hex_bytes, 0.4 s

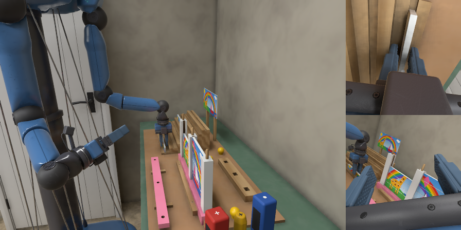R -196 272 689, 59 -19 78, 63 -49 -60, 94. L -69 536 1185, 0 100 -1, -99 0 -14, 20. Base. Camera 581, -1 29 96, 100 3 0

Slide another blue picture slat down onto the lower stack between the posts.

800800800800800800003803804827800800800C9E800800800
